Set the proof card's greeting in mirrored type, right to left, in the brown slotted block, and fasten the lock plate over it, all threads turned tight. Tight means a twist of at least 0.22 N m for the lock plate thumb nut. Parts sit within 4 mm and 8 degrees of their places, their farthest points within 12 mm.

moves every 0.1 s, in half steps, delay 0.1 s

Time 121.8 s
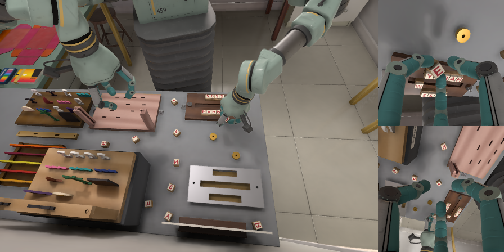C561 R446591324500600500527500596038t500473646i524513647m477513647e383545354 L523644335483598508435495424025t500520646i519490646m482489646e583563375

L460496542506404459500
L460496542501404458500
L462496541496404458500
L462496541491406457500m504501499e414486465
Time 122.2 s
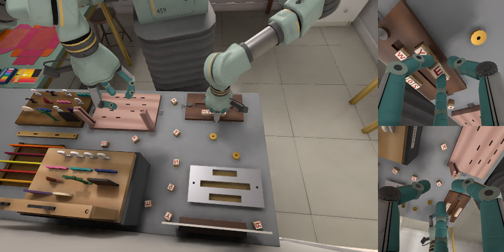C561 R446591324500600500527500596038t500473646i524513647m477513647e383545354 L515643343508599509500509400025t500520646i519490647m482490646e567558367

L462498541485408458500i496500499
L460498542480408458500
L462498541476410459500i495500499
L462500541470412457500
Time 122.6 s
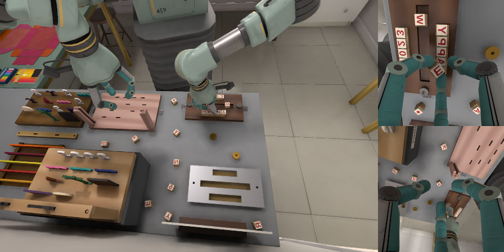C561 R446591324500600500527500596038t500473646i524513647m477513647e383545354 L508643351529595510556492418025t500520646i519490647m482490647e551557361

L462500541466414458500
L465502539465422460500
L469502534465432465500
L481506523472450472500m505500499
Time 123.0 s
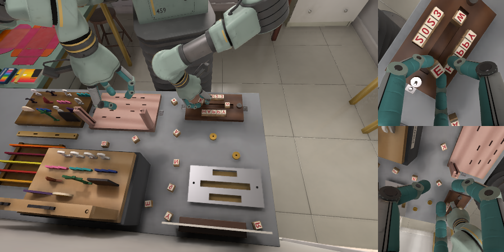C561 R446591324500600500527500596038t500473646i524513647m477513647e383545354 L502643358548587511583459461025t500520646i518489647m482490647e534560359

L492508514480468482500
L500506504490484492500
L502502503496494498500
L501498502i495501498
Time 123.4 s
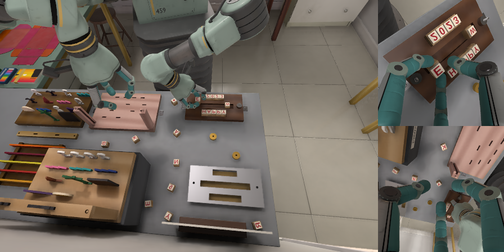C561 R446591324500600500527500596038t500473646i524513647m477513647e383545353 L500644360556582512583446484025t500520646i518489647m482489647e529562358

hold
hold
hold
L502504503497500502500
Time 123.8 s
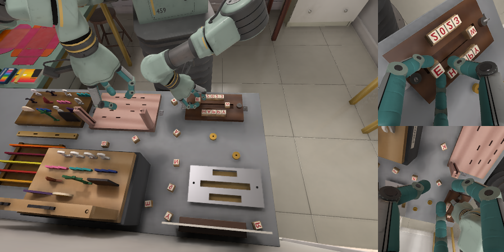C561 R446591324500600500527500596038t500473646i524513647m477513647e383545354 L500645360556582512583446484025t500520646i518490647m482489647e529562358

L502510503495498503500
L502514503m506501498
L502516503
L502518503
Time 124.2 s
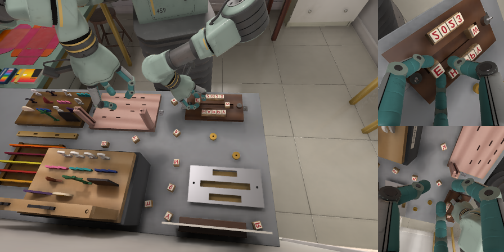C561 R446591324500600500527500596038t500473646i524513647m477513647e383545354 L500647360554583510584447486025t500520646i518490647m482489647e530564358

L500520504
L501516502
L501510502
L502504499
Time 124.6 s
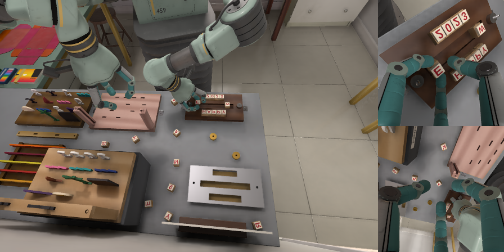C561 R446591324500600500527500596038t500473646i524513647m477513647e383545354 L500650360554583510584447486025t500520646i518490647m482489647e529567358

L501500497497500499500m506501497
L503500501489500502500
L503502505480500502500
L506502510476500503500m505501498
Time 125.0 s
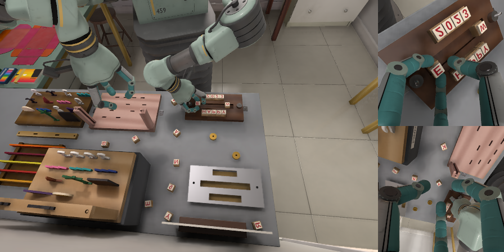C561 R446591324500600500527500596038t500473646i524513647m477513647e383545354 L500651360554584507584447488025t500520646i519490647m483490646e529567358

L508500509476500503500i493501498
L511498507484500500500
L514498504m504501499
L513498502
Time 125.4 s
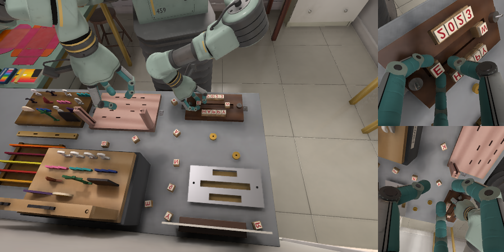C561 R446591324500600500527500596038t500473646i524513647m477513647e383545354 L501652361553584496584446494025t500520646i519490647m483490646e531566358

L508500502i493501498
L504500502
Li493500498
hold
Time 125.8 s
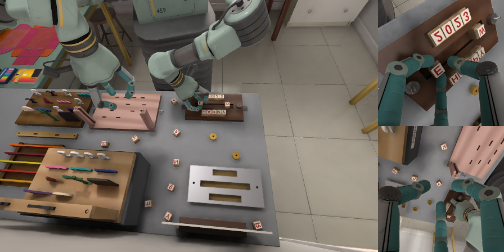C561 R446591324500600500527500596038t500473646i524513647m477513647e383545353 L503652361554584496584446494025t500520646i518490647m482490646e531566358

Li493500498
Lm505500499
hold
hold
L504498502
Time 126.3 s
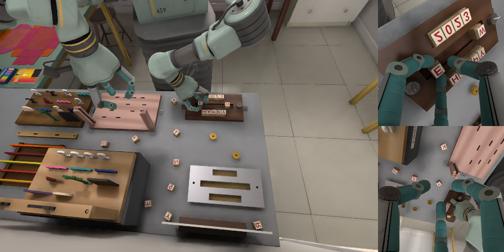C561 R446591324500600500527500596038t500473646i524513647m477513647e383545354 L503652361554584496584446494025t500520646i518490647m482489647e531566358

hold
hold
hold
R488496500 L502500503
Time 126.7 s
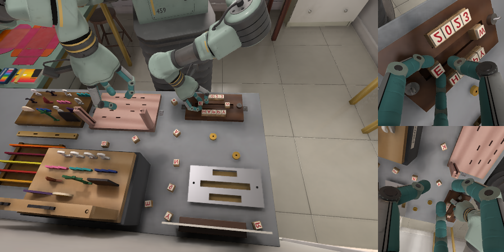C561 R446591324500600500527500596038t500473646i524513647m477513647e383545354 L503652361554584496584446494025t500520646i518490647m482489647e532566358

R468496498 Lt500505500i497498498m502499498
R434498490 L504500502t500507500i500496498m499497498
R406498486 Li501496498m498497498
R379498481 L505496501i502497499m497497499
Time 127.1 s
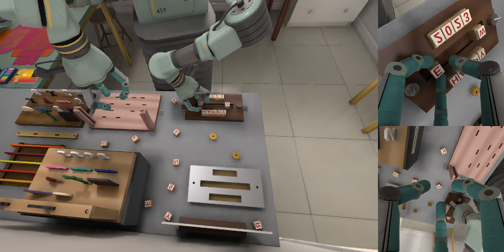C561 R438591323500600500527500596038t500473646i524513647m477513647e375545358 L503652361554584496584446495031t500525646i518487646m481488646e532567358

R372496480 L504492502i502498499
R382496481 L505482501i503499501m497499501
R401496486 L501474502i503501501m498500501
R429498491 L497468502498498501500i503501502
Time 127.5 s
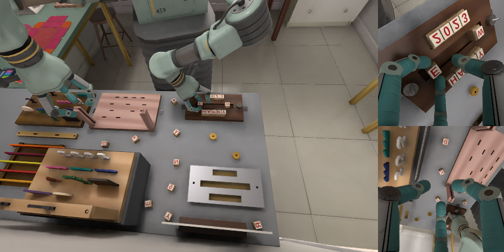C561 R415591319501600500527500596038t500473646i524513647m477513647e363546367 L504651361554584496584446494037t500527646i521485645m478486646e533565358

R455498494 L484466505499494503500
R480496498 L454472509499474505500
L419480513498452508500
L394492516498436508500
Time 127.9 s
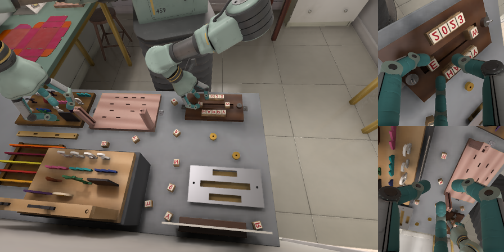C561 R406591317501600500527500596038t500473646i524513647m477513647e361546369 L500646361552585499585448500038t500527646i523486647m477486646e531563358

L386498519500432507500
L393506519502436503500
L409510519503444501500
L445516516502458499500
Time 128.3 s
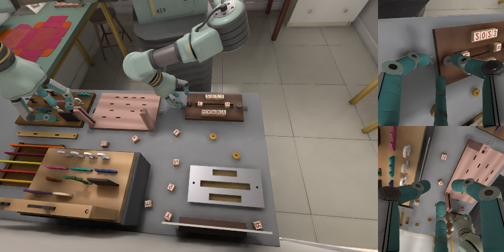C561 R406591317500600500527500596038t500473646i524513647m477513647e361546370 L477646365545587522578451538038t500527646i523486647m477486646e516573359

L478518513500472500500e489540504
L498514508500486500500e504530502
hold
hold
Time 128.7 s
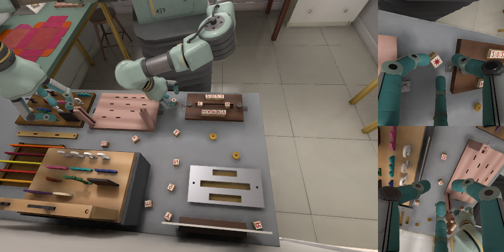C561 R406591317500600500527500596038t500473646i524513647m477513647e361546369 L472649368541586530570450551038t500527646i523486647m477486646e515579360

hold
L507510508e505516501
L513520511e518534503
L517528513
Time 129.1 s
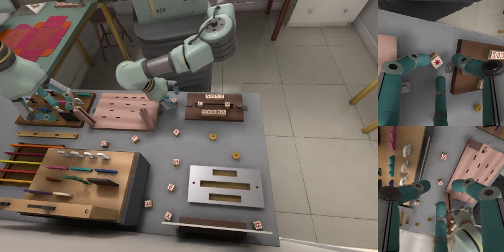C561 R406591317500600500527500596038t500473646i524513647m477513647e361546369 L472650368541586530570450551038t500527646i523486647m477486646e516581360

L512526509t500496500i496502500m502502500
L508516505i496503500m503502500
L501506502t500496500i496503500m503502500
Lt500496500i497502500m503502500
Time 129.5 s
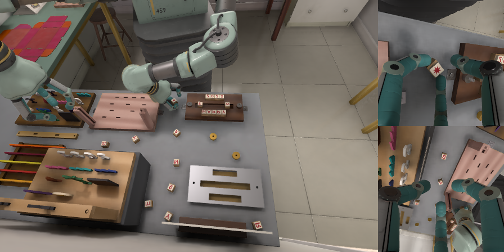C561 R406591317500600500527500596038t500473646i524513647m477513647e361546369 L474655369541586530570450551032t500524646i521488647m479487646e518585361

Lt500499500m500501500
Lt500497499i495503498m504503499
Lt500497499i495503498
L501494502i495503498m505502498
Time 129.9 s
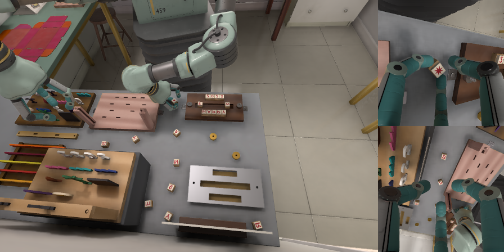C561 R406591317500600500527500596038t500473646i524513647m477513647e361546369 L474655369541586530570450551026t500521646i518490646m480489646e517585361

L500488500
L494476497
L490464494m504501499
L486458492
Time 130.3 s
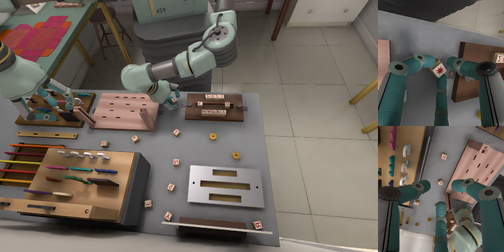C561 R406591317500600500527500596038t500473646i524513647m477513647e361546369 L473652368541586529570450551023t500519645i518492646m481490646e516582360

L489460493
L492472495
hold
Lt500502501i500498501m501499501
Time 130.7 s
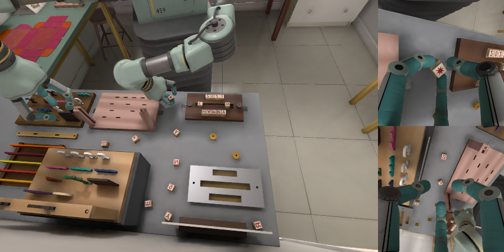C561 R406591317500600500527500596038t500473646i524513647m477513647e361546369 L471646367541586529570450551023t500519645i517492646m481490646e515578360

L502498503i501497501m502499501
hold
Lm503500500
Li499499500
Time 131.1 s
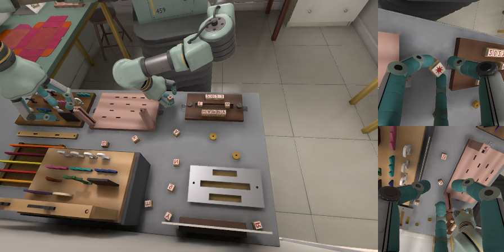C561 R406591317500600500527500596038t500473646i524513647m477513647e361546369 L471646367541586530570450551027t500520646i519489647m481489647e515578360

hold
L506494503501502502500i498500499
L514488501504510507500m502501499
L527486498511526519500i497500499
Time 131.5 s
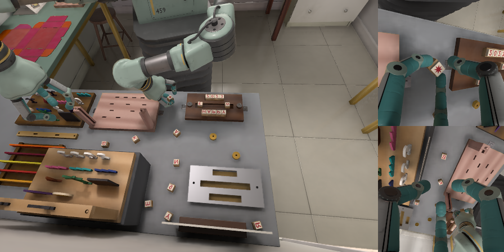C561 R406591317500600500527500596038t500473646i524513647m477513647e361546369 L471646367541587530571450550027t500520646i519489647m481489647e516578360

L542488496519550533500i497501499
L554490496524568544500m503501498
L560492495525580550500i497501499
L560494495523586551500
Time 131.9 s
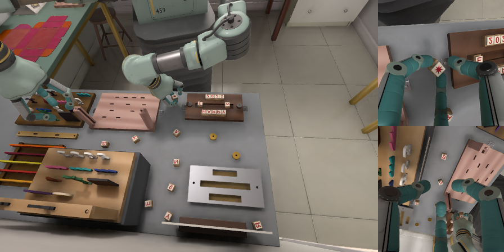C561 R406591317500600500527500596038t500473646i524513647m477513647e361546369 L479644366531591529592464517026t500520646i519489647m482490647e532576358

L560496495521588551500i496501499
L560496495516588551500
L560494495514588552500m503500500
L560494495510590552500i496501499
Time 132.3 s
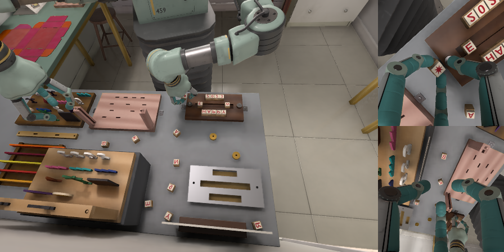C561 R406591317500600500527500596038t500473646i524513647m477513647e361546370 L489644364515595528592497460026t500520646i519489647m482490646e551574361

L560496495506592550500
L561496494502592550500
L561496494497592550500
L560496495493590551500
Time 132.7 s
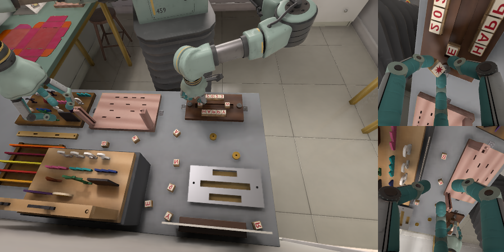C561 R406591317500600500527500596038t500473646i524513647m477513647e361546370 L500643362499596527550524417026t500520646i518489647m481490647e569573367

L560498495490590550500m504500498
L560498495485590549500i496501498
L561498497482592548500
L560496495477590548500
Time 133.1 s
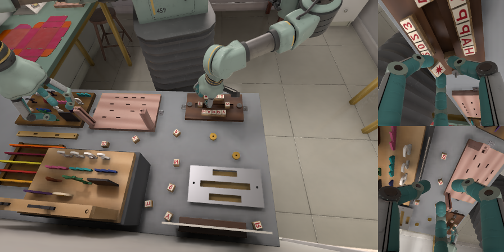C561 R406591317500600500527500596038t500473646i524513647m477513647e361546370 L510643361483595525488523404025t500520646i518490647m482490647e585573376

L561498494475590547500i496501499
L561498494470588548500
L560498495466588548500m505501499
L560498495463586547500
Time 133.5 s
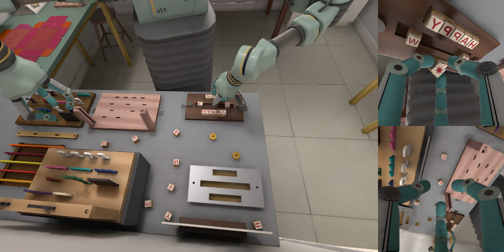C561 R406591317500600500527500596038t500473646i524513647m477513647e361546370 L521643359468592524433496426025t500520646i518490647m482489646e597575387

L560500495459584545500i495500499
L557502494458580543500
L551504496459572541500
L537504497465558532500
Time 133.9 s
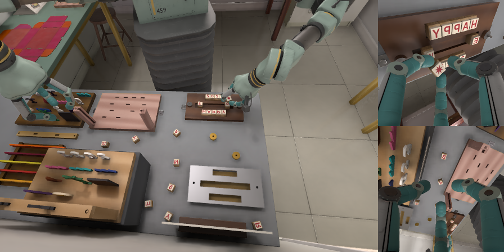C561 R407591317500600500527500596038t500473646i524513647m477513647e361546370 L532643357453586522413459474025t500520646i518490647m482490647e605578397

L522506501474540522500
R499498503 L508506502484522512500i495501498
hold
L500500500498504501500
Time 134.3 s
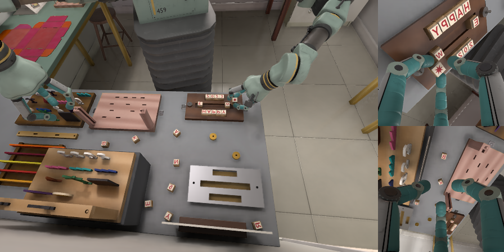C561 R407591317500600500527500596038t500473646i524513647m477513647e361546370 L535644357447582521416446501025t500520646i518490647m482490647e607580400

Lm505501498
L499498503500500500500
Li495500498
hold
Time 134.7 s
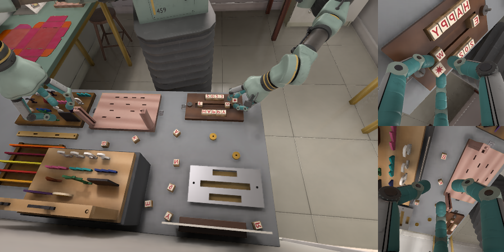C561 R406591317500600500527500596038t500473646i524513647m477513647e361546370 L535645357447582522416445502025t500520646i518490647m482490647e607580400

hold
L498500501501500497500m505501498
L497506502502500496500
L497510502
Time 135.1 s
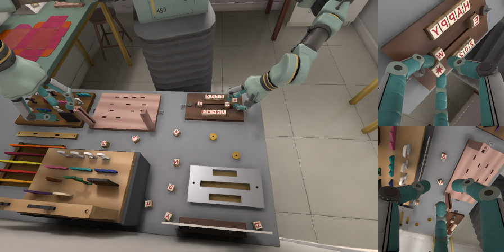C561 R406591317500600500527500596038t500473646i524513647m477513647e361546370 L535645357447582522416446502025t500520646i518490647m482490647e606580400

L499514503
L501516502i494500498
L499516503
L495512503
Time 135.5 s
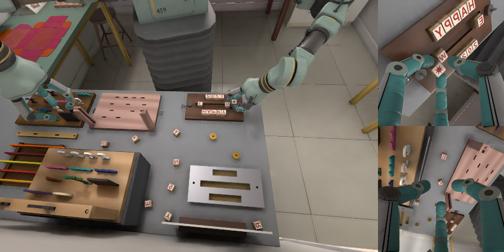C561 R406591317500600500527500596038t500473646i524513647m477513647e361546370 L535648357448583522415447501025t500520646i518489647m482490646e606582399

L489504504
L486500504
L486498504i494501498m506500498
L490500503
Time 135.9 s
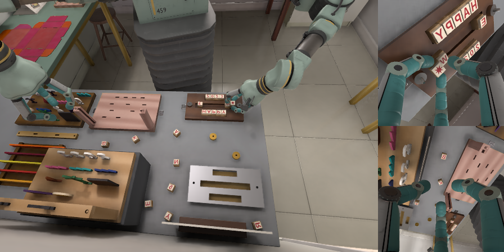C561 R406591317500600500527500596038t500473646i524513647m477513647e361546370 L533650357448583522416447502025t500520646i518489647m482490646e605582398

L497500502
L501502502
L500504500
L499502498
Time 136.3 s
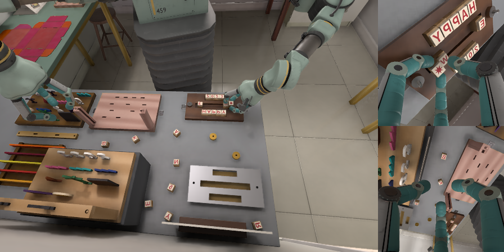C561 R406591317500600500527500596038t500473646i524513647m477513647e361546370 L532650357448583522416447501025t500520646i518489647m482489646e605583398

L499500498
L499500503491500501500m506501499
L500502507482500501500
L497504511475500501500
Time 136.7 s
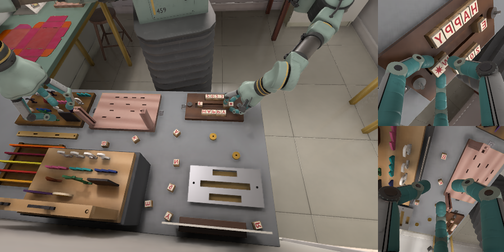C561 R406591317500600500527500596038t500473646i524513647m477513647e361546370 L532651357448583520416446503025t500520646i518489647m482489647e606583399

L493502511476500503500
L489500509482500501500
L487500505m507501497
L488500503
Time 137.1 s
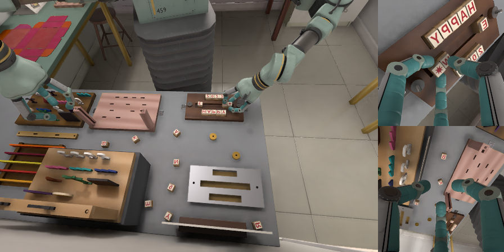C561 R407591318500600500527500596038t500473646i524513647m477513647e361546370 L531652358447584509416447510025t500520646i518489647m482489647e608584403

L490502503i495501498
hold
hold
Li494501498
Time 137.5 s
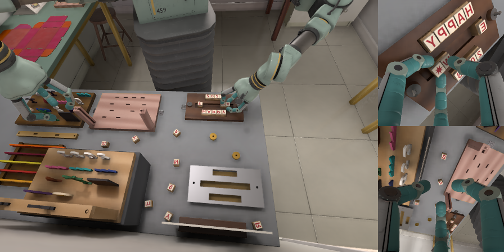C561 R406591317500600500527500596038t500473646i524513647m477513647e361546370 L529652358447585509416447510025t500520646i518490647m482490647e608585403

hold
hold
L498498501t500507501i500498499m500498498
L497496502i501497499m499497498
L497494502t500506500i502497498m498497498
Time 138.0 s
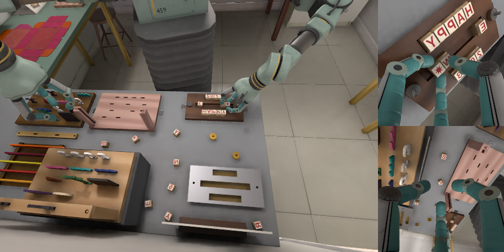C561 R406591317500600500527500596038t500473646i524513647m477513647e361546370 L529652358447585509416447510029t500524647i519489646m481489646e608585403

L497490502i503497499m498497499
L497484502m497498500
L497476502i503499501m497500501
L495468496m497501502
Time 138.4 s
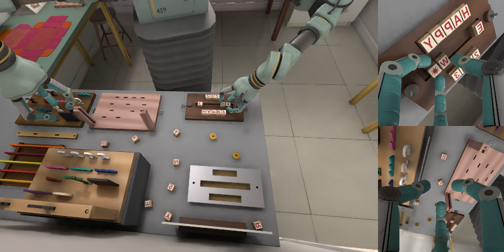C561 R406591317500600500527500596038t500473646i524513647m477513647e361546370 L528650358447585509416447510037t500528647i522486645m478486645e608584402

L486466485
L465472456500498500500i501501501m499500501
L440482426
L422490402499496498500
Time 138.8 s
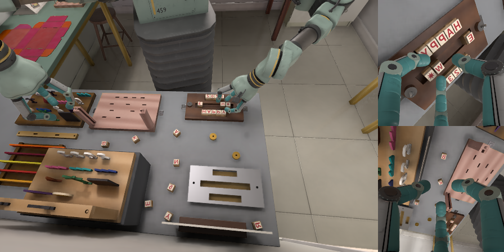C561 R407591318500600500527500596038t500473646i524513647m477513647e361546370 L523645351447585508416447510039t500528647i524486646m476486647e603582395

L415494395498496497500
L412498394498496497500
L413498396496496498500
L415498395497496499500
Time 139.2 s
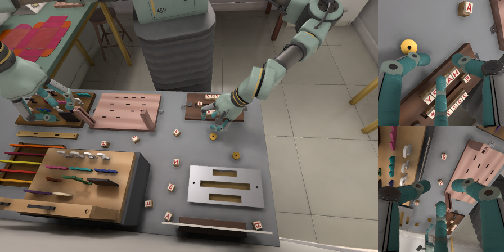C561 R406591317500600500527500596038t500473646i524513647m477513647e361546370 L508645333449585507415448508039t500528647i524487647m476486647e590583381

L416496396497494499500
L415498395
L416500396496496498500
L425504407496496498500
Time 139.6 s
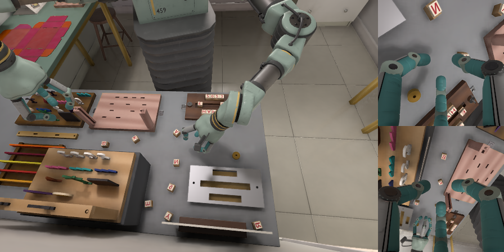C561 R406591317500600500527500596038t500473646i524513647m477513647e361546370 L492645313449586506415448506039t500528647i524487647m476486647e568584367

L434508423496496498500
L453514449
L470516476499496498500
L489512493
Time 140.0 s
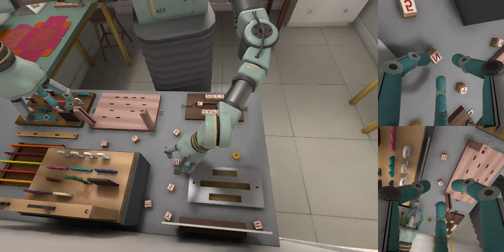C561 R406591317500600500527500596038t500473646i524513647m477513647e361546370 L479648299450586504414450505039t500528647i524487647m476486647e540585360

hold
hold
hold
hold
hold
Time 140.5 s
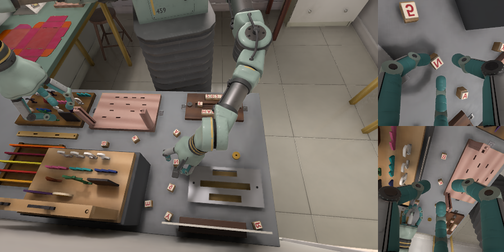C561 R406591317500600500527500596038t500473646i524513647m477513647e361546370 L479649299450587503413450504039t500528647i524487647m476486647e538585360

hold
hold
L501496506
hold
hold
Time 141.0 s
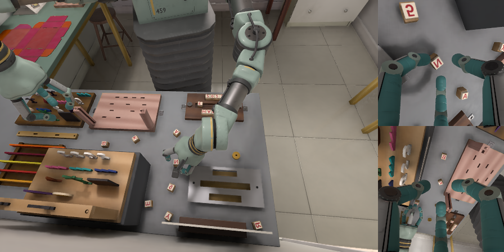C561 R406591317500600500527500596038t500473646i524513647m477513647e361546370 L478649299450587503413450504039t500528647i524487647m476486647e539585360

L503496505
hold
L501498506
L494506506
L487518505
L485526506
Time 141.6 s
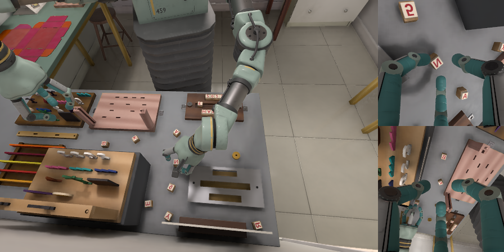C561 R406591317500600500527500596038t500473646i524513647m477513647e361546370 L478650299450587503413450504039t500528647i524487647m476486647e537586360

L488526507t500497500i497501500m503502500
L496516505t500495500i496502500m504502500
L500506504i496502500m504502500
Li498501500m502501500
